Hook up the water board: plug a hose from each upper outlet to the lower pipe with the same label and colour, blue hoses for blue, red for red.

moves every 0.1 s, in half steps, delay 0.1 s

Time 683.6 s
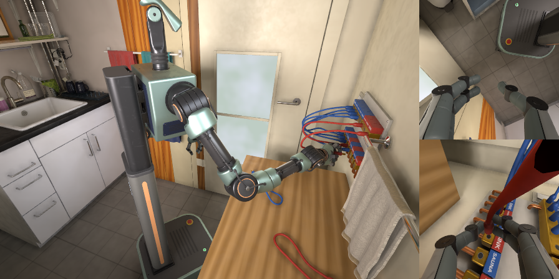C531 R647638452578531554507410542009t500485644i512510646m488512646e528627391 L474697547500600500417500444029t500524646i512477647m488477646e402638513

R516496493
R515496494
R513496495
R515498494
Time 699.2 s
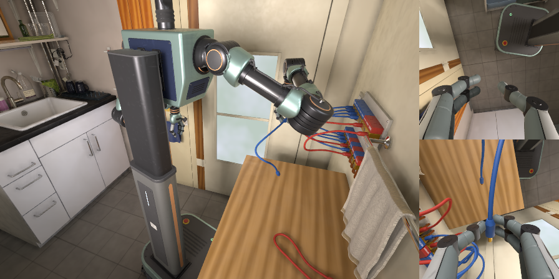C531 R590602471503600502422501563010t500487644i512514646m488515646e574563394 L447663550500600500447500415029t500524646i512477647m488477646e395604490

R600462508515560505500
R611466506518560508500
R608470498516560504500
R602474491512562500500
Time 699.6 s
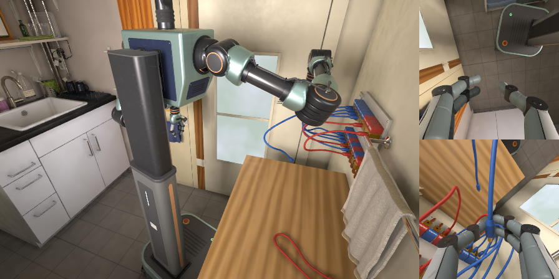C531 R612595473501599512456490589010t500487644i512514646m488515646e579557396 L447663550500600500447500415029t500524646i512477647m488477646e395604490

R587480486502562496500
R574484484498562497500
R575492481495562499500
R581504475495560499500
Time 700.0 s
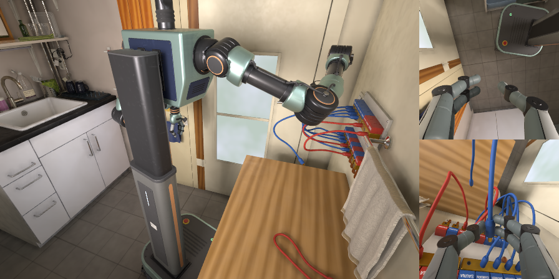C531 R631591470508599512500488599010t500487644i512514646m488515646e581559402 L447663550500600500447500415029t500524646i512477647m488477646e395604490

R575520474493544500500
R568532474494528501500
R551534477496512500500
R536530479497504499500
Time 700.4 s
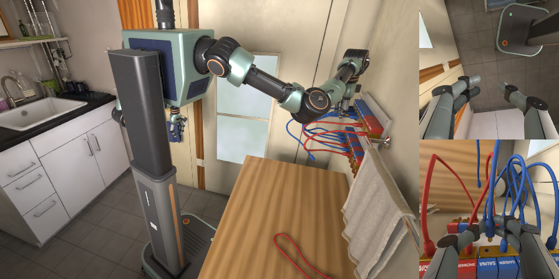C531 R647597464508599506529492596010t500487644i512514646m488515646e583565415 L448663550500600500447500415029t500524646i512477647m488477646e395604490

R517516485
R504504495499500498500
R497498499
hold
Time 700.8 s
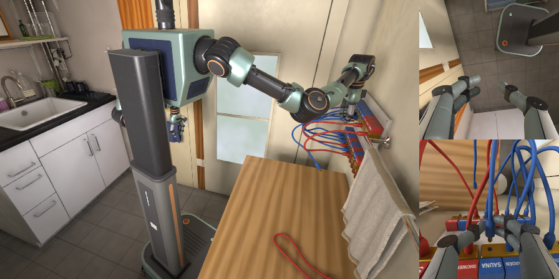C531 R650600462509599505529493595010t500487644i512514646m488515646e583565416 L447663550500600500447500415029t500524646i512477647m488477646e395604489

hold
hold
hold
R496494500
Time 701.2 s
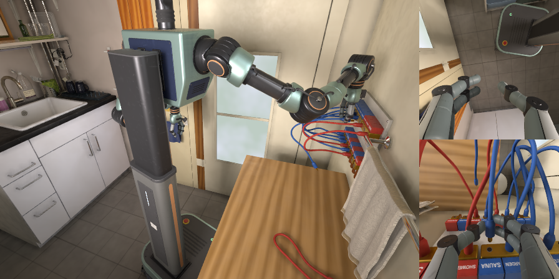C531 R650600462509599505529493596010t500487644i512514646m488515646e583565416 L447663550500600500447500415029t500524646i512477647m488477646e395604490

hold
hold
hold
hold
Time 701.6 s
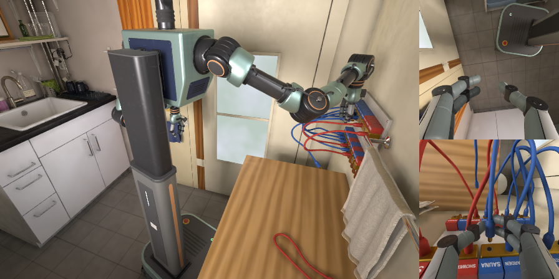C531 R650599463509599505529493596010t500487644i512514646m488515646e583565416 L447663550500600500447500415029t500524646i512477647m488477646e395604490

hold
hold
hold
hold
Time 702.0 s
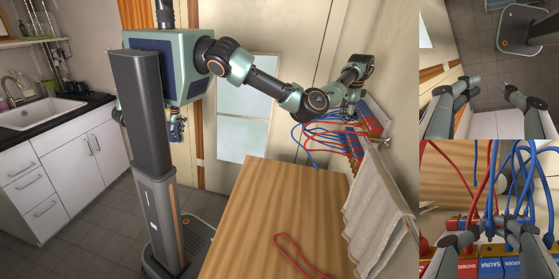C531 R650600463509599505529493596010t500487644i512514646m488515646e583565416 L447663550500600500447500415029t500524646i512477647m488477646e395604490

hold
hold
hold
hold
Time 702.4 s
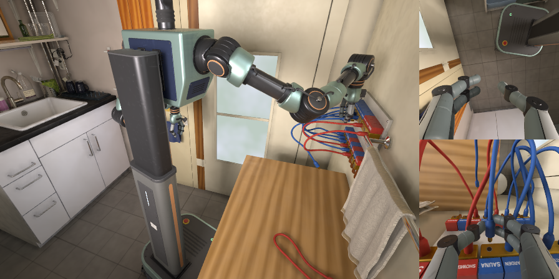C531 R650600463509599505529493596010t500487644i512514646m488515646e583565416 L447663550500600500447500415029t500524646i512477647m488477646e395604490

hold
hold
hold
hold
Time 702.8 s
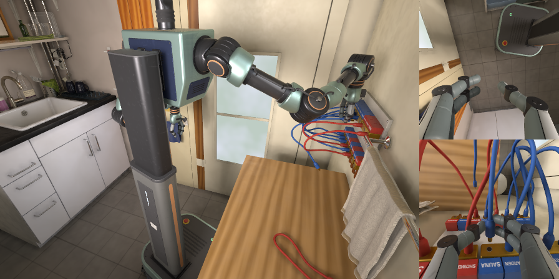C531 R650600463509599505529493596010t500487644i512514646m488515646e583565416 L447663550500600500447500415029t500524646i512477647m488477646e395604490

R504496495499500498500
R512496493498500497500
R515496494498502497500
R515498494500502496500
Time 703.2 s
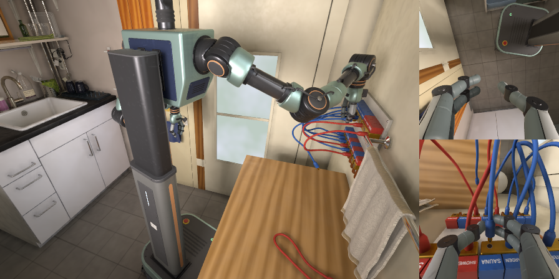C531 R652599461511599503529494595010t500487644i512514646m488515646e583565417 L447663550500600500447500415029t500524646i512477647m488477646e395604490

R513498495
R514496492
R512496493499500498500
R512498493
